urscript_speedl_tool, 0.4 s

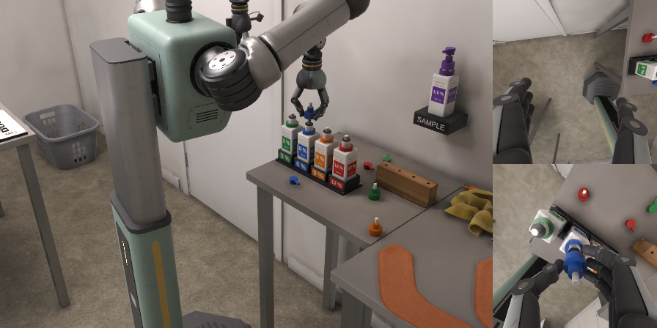R 181 664 1531, -1 100 0, 98 1 -19, 31, tips 0 -25 145, 23 20 146, 0 24 147, -23 20 146. L -36 563 1848, 0 100 0, 48 0 -88, 126, tips 0 76 145, 23 -74 147, 0 -74 147, -23 -74 147. Base. Camera 1720, -2 48 88, 100 3 0

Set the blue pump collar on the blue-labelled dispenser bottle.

speedl(in_tool([-0.001, -0.002, 0.041, 0.00, 0.00, 0.00]), a=5) # right
rq_move(223) # right
set_thumb([0.000, 0.003, 0.000]) # right
set_index([0.000, -0.003, 0.000]) # right
set_middle([0.000, 0.000, 0.000]) # right
set_ring([0.000, -0.003, 0.000]) # right
speedl(in_tool([0.000, 0.000, 0.000, 0.00, 0.00, 0.00]), a=5) # left
rq_move(0) # left
set_thumb([0.000, 0.000, 0.000]) # left
set_index([0.000, 0.000, 0.000]) # left
set_middle([0.000, 0.000, 0.000]) # left
set_ring([0.000, 0.000, 0.000]) # left
set_base([0.000, 0.000, 0.000])
